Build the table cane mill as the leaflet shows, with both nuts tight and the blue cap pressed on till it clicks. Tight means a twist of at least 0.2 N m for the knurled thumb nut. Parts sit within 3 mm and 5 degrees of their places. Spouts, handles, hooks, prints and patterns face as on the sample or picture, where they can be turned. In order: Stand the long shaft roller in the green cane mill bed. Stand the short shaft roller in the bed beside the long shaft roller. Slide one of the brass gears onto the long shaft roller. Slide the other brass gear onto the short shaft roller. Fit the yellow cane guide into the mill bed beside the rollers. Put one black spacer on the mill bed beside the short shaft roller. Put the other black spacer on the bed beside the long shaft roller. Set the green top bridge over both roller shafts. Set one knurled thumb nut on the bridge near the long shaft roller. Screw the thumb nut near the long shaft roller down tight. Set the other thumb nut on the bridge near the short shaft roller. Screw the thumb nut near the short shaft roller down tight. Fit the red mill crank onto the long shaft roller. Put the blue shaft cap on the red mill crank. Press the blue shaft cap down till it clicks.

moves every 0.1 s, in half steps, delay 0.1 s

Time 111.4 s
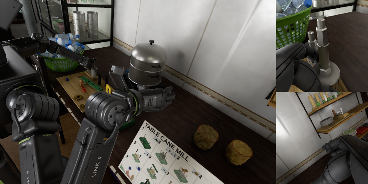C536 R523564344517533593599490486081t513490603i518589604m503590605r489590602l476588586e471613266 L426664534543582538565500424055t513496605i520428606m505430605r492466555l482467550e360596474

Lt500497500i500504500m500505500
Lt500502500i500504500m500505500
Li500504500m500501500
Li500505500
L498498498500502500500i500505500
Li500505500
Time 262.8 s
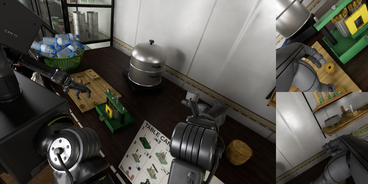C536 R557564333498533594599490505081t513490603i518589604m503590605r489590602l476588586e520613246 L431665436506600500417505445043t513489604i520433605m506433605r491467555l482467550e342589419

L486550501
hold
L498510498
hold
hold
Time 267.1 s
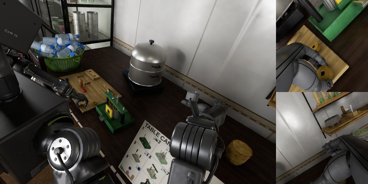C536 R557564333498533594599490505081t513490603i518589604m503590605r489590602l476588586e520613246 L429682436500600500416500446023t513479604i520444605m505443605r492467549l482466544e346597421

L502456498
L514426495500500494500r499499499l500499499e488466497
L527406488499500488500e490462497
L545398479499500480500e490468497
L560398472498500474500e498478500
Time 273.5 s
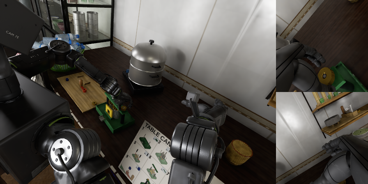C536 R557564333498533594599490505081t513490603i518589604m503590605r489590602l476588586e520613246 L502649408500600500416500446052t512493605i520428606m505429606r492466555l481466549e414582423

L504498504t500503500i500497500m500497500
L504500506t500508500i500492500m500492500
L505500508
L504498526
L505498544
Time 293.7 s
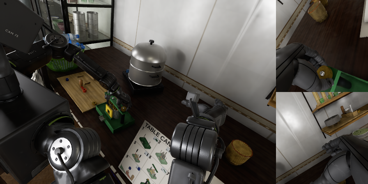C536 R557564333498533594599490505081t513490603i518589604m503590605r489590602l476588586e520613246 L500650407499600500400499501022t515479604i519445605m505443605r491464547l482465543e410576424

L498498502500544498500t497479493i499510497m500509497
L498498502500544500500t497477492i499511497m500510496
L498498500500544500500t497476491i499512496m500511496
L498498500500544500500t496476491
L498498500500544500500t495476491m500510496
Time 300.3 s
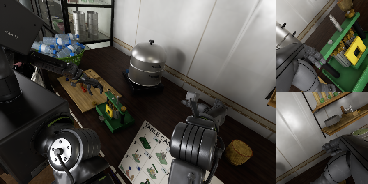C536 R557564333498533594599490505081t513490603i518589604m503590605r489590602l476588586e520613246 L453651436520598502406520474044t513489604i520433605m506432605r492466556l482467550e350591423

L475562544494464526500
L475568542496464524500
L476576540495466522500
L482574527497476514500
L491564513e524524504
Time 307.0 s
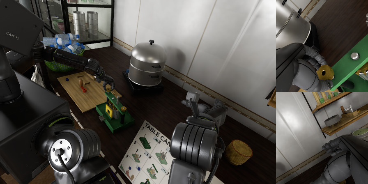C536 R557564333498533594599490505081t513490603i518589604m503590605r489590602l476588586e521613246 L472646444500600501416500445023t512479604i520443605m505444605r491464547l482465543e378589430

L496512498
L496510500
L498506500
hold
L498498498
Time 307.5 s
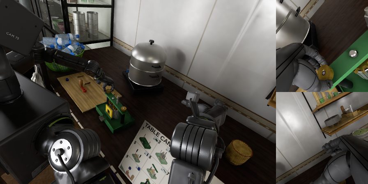C536 R557564333498533594599490505081t513490603i518589604m503590605r489590602l476588586e521613246 L472648444500600501416500445023t512479604i520443605m505444605r491464547l482465543e378590430

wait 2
Lt501492498i499505499m501503499
L498498498498500500500t500499500i500501500m500501500
Lt500501500i500499500m500499500
Lt500501500i500498500m500499500
L498500498t500502500i500498500m500498500
Lt500502500i500497500m500497500
Lt500505500i500496500m500493500r500501502l500501502
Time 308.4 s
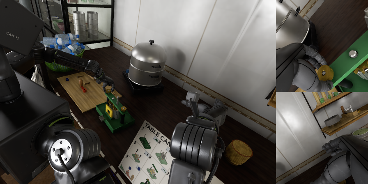C536 R557564333498533594599490505081t513490603i518589604m503590605r489590602l476588586e521613246 L472648444500600500416500445029t512482604i520440605m505441605r491464547l482465543e378590430

Lt500503500i500496500r500502505l500501503
Lm500497500r500500504l501502503
Lt501502500i500498500m500499500r500500502l501501504
L500498500t501504500i500496500m500497500r500500502
L502498502t500502500i500498500m501498500l500500503
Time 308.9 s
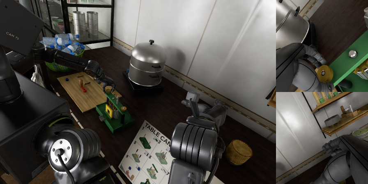C536 R557564333498533594599490505081t513490603i518589604m503590605r489590602l476588586e521613246 L472649444500600500416500445038t512486604i520436605m505435605r491465552l482467547e378590430

L504500504t500506500i500494500m501495500r500500502
L506500506t500502500i500498500m500498500r500500502
L506500506t500507500i500493500m500493500
L506500506t500502500i500498500m500498500r500500501
L506500504t500507500i500494500m500494500
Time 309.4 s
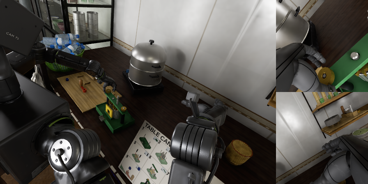C536 R557564333498533594599490505081t513490603i518589604m503590605r489590602l476588586e521613246 L473649445500600500416500445049t512491604i520430605m505430605r491466554l482467550e379590430

L506500504t500502500i500498500m500498500
L504498504t500507500i500493500m500493500r500501501
L505498508t500506500i500494500m500494500
L504498526
L505500544
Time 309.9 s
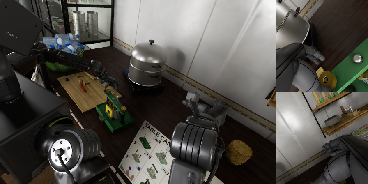C536 R557564333498533594599490505081t513490603i518589604m503590605r489590602l476588586e521613246 L475649446500600500416500445065t512499605i520421605m505422606r491466555l482467550e381591430

L517500547
L532498538e544498499
L545498515
L549498489t502496501
L538498464t504496501
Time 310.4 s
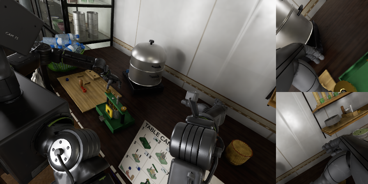C536 R557564333498533594599490505081t513490603i518589604m503590605r489590602l476588586e521613246 L481649454500600499416499445071t509503604i520420605m505420605r491467556l482467550e390591430

L517498449
L489498449t506502500
L463498458t504504500
L449500483t502505500
L446500507t500504500
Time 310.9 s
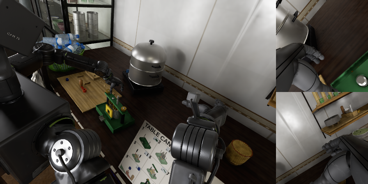C536 R557564332498533594599490505081t513490603i518589604m503590605r489590602l476588586e521613246 L483649446500600500416500445067t515499605i520420605m505420605r491467556l482467550e389591430

L460500533t498502500e466496500
L481498547t496500499e492492501
L509498550
L531498538t496496500
L545498515
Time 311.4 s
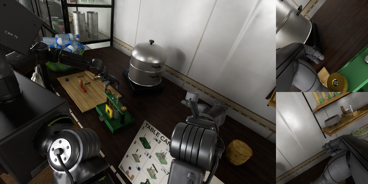C536 R557564333498533594599490505081t513490603i518589604m503590605r489590602l476588586e520613246 L477649453500600500416500445073t512506604i520420605m505420605r491467556l482467550e385590430

L549498489t500495501
L538498464t502496501
L517498449t505497501
L489498447t506501500
L465498458t505504500
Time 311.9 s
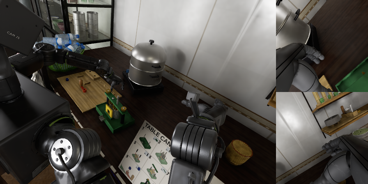C536 R557564333498533594599490505081t513490603i518589604m503590605r489590602l476588586e520613246 L485649449500600500416500445064t511496605i520420605m505420605r491467556l482467550e391591430

L449500483t503506499e452492503
L446500507t500507499
L460500533
L479500549t496504500
L507498550t496501500
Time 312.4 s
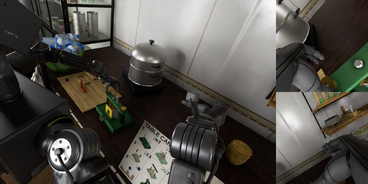C536 R557564332498533594599490505081t513490603i518589604m503590605r489590602l476588586e520613246 L476649448500600500416500445072t517505604i520420605m505420605r491467556l482467550e383590430

L531498538t496498500
L545498515t497495501
L549498489t500494501
L538498464t502495501
L519498447t505496501e516494499
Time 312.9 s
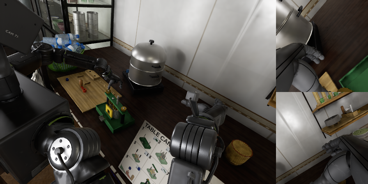C536 R557564333498533594599490505081t513490603i518589604m503590605r489590602l476588586e520613246 L484649453500600500416499445069t506502604i520420605m505420605r491467556l482467550e391591430

L488498443t508501501
L467498450t506504500
L466498470t504506499
Lt500504499
Lt498502500
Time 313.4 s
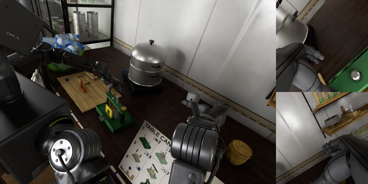C536 R557564332498533594599490505081t513490603i518589604m503590605r489590602l476588586e520613246 L481649444500600500416500445068t515500605i520420605m505420605r491467556l482467550e387590430

L500500498
hold
L494498500
L479498511
L463498524
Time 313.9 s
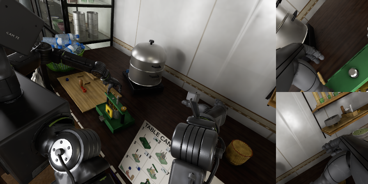C536 R557564333498533594599490505081t513490603i518589604m503590605r489590602l476588586e520613246 L481649444500600500416500445070t513502605i520420605m505420605r491467556l482467550e386590430

L465500540
L479500549
L507500550t498498500
L532498538t498496500e538498498
L547498515t499495500e550498497
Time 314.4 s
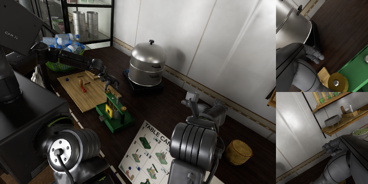C536 R557564333498533594599490505081t513490603i518589604m503590605r489590602l476588586e520613246 L477649453500600500416500445073t512505604i520420605m505420605r491467556l482467550e385590430

L549498489e552498497
L536500464t503497501
L517498449
L489498447t507502501
L463498458t505504500
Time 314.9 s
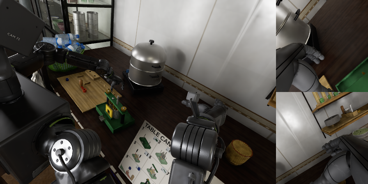C536 R557564333498533594599490505081t513490603i518589604m503590605r489590602l476588586e521613246 L485649450500600500416500445065t510497605i520420605m505420605r491467556l482467550e392590430

L449500481t503506499
L444500508t500506499
L458500535t498504499
L473500548t497502499e480496499
L486500539t497501500e496492500
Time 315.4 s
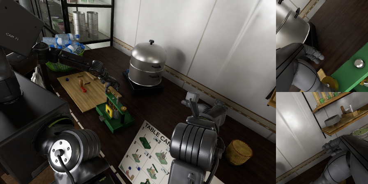C536 R557564333498533594599490505081t513490603i518589604m503590605r489590602l476588586e521613246 L476649449500600500416500445072t516504604i520420605m505420605r491467556l482467550e382590430

Lt497499500e502496500
Lt499498501
hold
L498498500
L502498502t500499500
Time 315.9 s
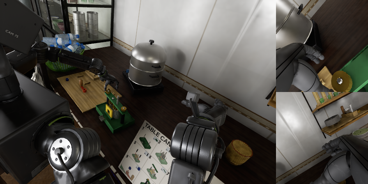C536 R557564333498533594599490505081t513490603i518589604m503590605r489590602l476588586e520613246 L475649452500600500416500445070t513502605i520420605m505420605r491467556l482467550e382589430

L519498509
L537498516
L549498507
L551498487
L540498463
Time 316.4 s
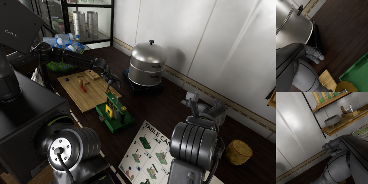C536 R557564333498533594599490505081t513490603i518589604m503590605r489590602l476588586e520613246 L482649454500600500416499445070t509502604i520420605m505420605r491467556l482467550e390590430

L525498448t506500500
L509498457
L500498476t504504500
Lt500502500
hold
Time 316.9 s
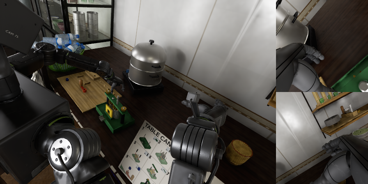C536 R557564332498533594599490505081t513490603i518589604m503590605r489590602l476588586e520613246 L486649447500600500416500445070t514502605i520420605m505420605r491467556l482467550e392590429

Lt498499500
L496500498500498498500t499498500i500502500m500502500
L490500497500486500500t499496500e498494500
L484500495500472500500t500492501i499504501m500504500r500499498l500500499e500494500
L480500493500462500500t500497500i500503500r500499500l501500500e500494500
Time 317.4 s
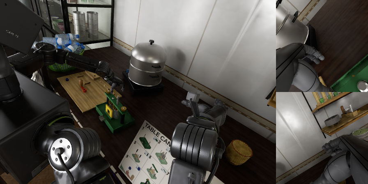C536 R557564333498533594599490505081t513490603i518589604m503590605r489590602l476588586e520613246 L485649447500600500419500441065t513499605i520421605m505421605r491467556l482467550e392590429

L475498492500458498500t500498500i500502500
L471500492502458500500t500502499i500499499m500502499r500500501l500500501
L469500492500458500500t500498500i500503500m500505500
L469500492500458500500t500496500i500504500
L469500492500458500500i500505500m500505500
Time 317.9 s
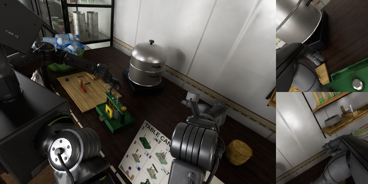C536 R557564333498533594599490505081t513490603i518589604m503590605r489590602l476588586e520613246 L481649445500600500439500421059t513497605i520424605m505426605r491466556l482467550e391590430

L470500494500458500500t500496500i500504500m500504500e510488499
L470502494500458500500t500497500i500505500m500505500e514474499
L470500496500458502500t500497500i500505500e516464497
L470502496500460502500t500497500e518468497
L478500497500472502500t500500499i500501500e514478497
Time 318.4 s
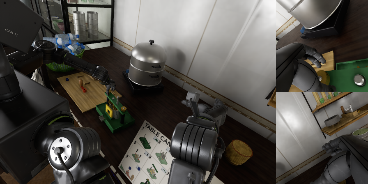C536 R557564333498533594599490505081t513490603i518589604m503590605r489590602l476588586e520613246 L474650444501600500471500404045t513491605i520433605m505433605r491466556l482467550e393585429

Lt500495500i500503500m500503500r500500499l501500499
L496498498500496500500t500498500i500501500m500501500r500501500l501500500
Lt500496500i500502500m500501500r500501500
Lt499500500i500499500m500499500
Lt500498500i500503500m500503500
Lt500495500i500505500m500505500r500499500
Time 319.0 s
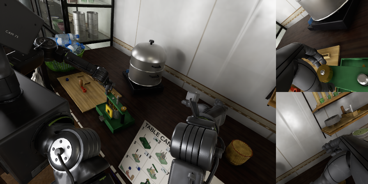C536 R557564333498533594599490505081t513490603i518589604m503590605r489590602l476588586e520613246 L472650444500600500480500402039t513487605i520435605m505436605r492467556l482467550e394584429

Li500505500m500505500
Lt500495500i500506500m500505500
Lt500496500i500506500m500505500
Lt500496500i500506500m500501500
Lt500498500i500500499m500499500
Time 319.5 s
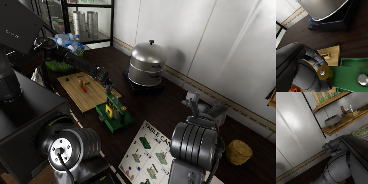C536 R557564333498533594599490505081t513490603i518589604m503590605r489590602l476588586e520613246 L472650444500600500480500402027t513480605i520441606m505440606r492466556l482467550e394584429

Lt500491498i499506498m500505498r500500499l500500499
Lt501483495i498510497m500510496r500500497l500500498
Lt501483495i499511497m500511496
Li499512497l501500498
Lt502483495r500500498l501500498
Lr500500498
Lt502482494r500500498l500500498
Lt502481494m499510497r500500498l500500498
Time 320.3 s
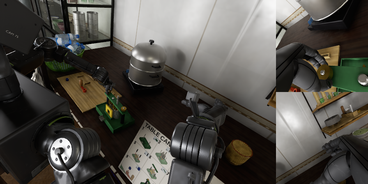C536 R557564333498533594599490505081t513490603i518589604m503590605r489590602l476588586e520613246 L472650444500600500480500402023t512479604i521443605m506443605r492466551l483467546e394584429

Lt503480494i498512497m499511497r500500498
L498498498500502500500t503479493i498513496m499511496r500500498l500500498
L498498498500516500500t503478493i498514496m500511496r500499498l500499498e490488501
L498498498500530500500t503476492m500512496
L498498498500540500500i497514496
L498498498500542500500r500499499l500499499
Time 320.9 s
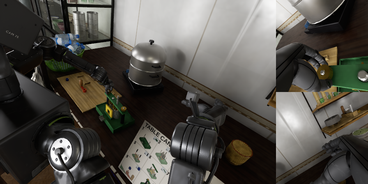C536 R557564333498533594599490505081t513490603i518589604m503590605r489590602l476588586e520613246 L472650444500600500469500405023t512479604i521443605m505443605r492466548l482466543e393582429

L498498498500542500500e472492502
L498498498500542498500
L498498498500542498500
L498498498500544500500
L498498498500544500500
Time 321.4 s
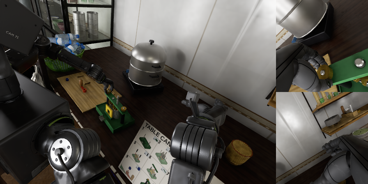C536 R557564333498533594599490505081t513490603i518589604m503590605r489590602l476588586e520613246 L472650444500600501437500422023t512479604i520443606m505443605r492465547l482465543e385581430

L498498498500542500500
L498498498500542500500
L498498498500542500500e484488499
L498498498498544500500
L498498498498544500500
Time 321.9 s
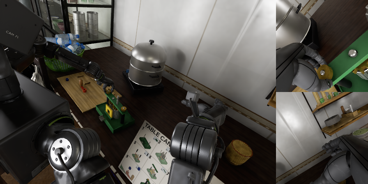C536 R557564333498533594599490505081t513490603i518589604m503590605r489590602l476588586e520613246 L472650444500600500417500444023t512479604i520443606m505444605r492465547l482465543e381581430

L498500498500544500500
L498498498500542498500
L498498498500542500500
L498498498500542500500
L498498498500544500500
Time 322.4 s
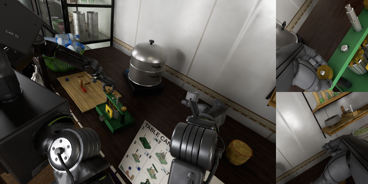C536 R557564333498533594599490505081t513490603i518589604m503590605r489590602l476588586e520613246 L472650444500600500403500474023t512479604i520443606m505444605r492465547l482465543e380580430

L498498498500544500500
L498498498500544500500
L498498498500544500500
L498498498500544498500e508528501
L498498498500542498500
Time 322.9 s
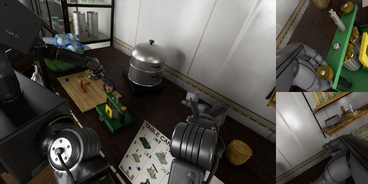C536 R557564333498533594599490505081t513490603i518589604m503590605r489590602l476588586e520613246 L472650444500600500401500511023t513479604i520443605m505444605r492465547l482465543e380587430

L498498498500542500500
L498498498500544500500
L498498498500544500500
L498498498500544498500
L498498498500544498500
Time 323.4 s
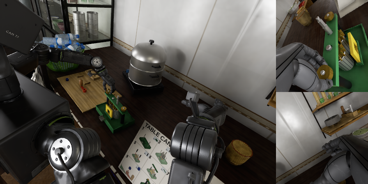C536 R557564333498533594599490505081t513490603i518589604m503590605r489590602l476588586e520613246 L472650444500600499410500543023t513479604i520443606m505444605r492465547l482465543e384593430

L498498498500542500500
L496498498502542500500e538504498
L498498496502542500500
L498498498500544500500
L498498498500540500500e546498493
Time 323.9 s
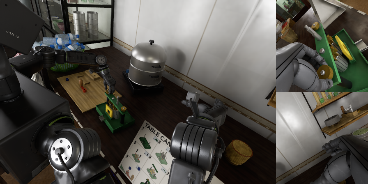C536 R557564333498533594599490505081t513490603i518589604m503590605r489590602l476588586e520613246 L472650444500600500429501570023t513479604i519443606m505444605r492465547l482465543e392595429

L498498498500528500500
hold
hold
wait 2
Lt501487497i499507498m500505498
Lt500501500i500501500m500501500
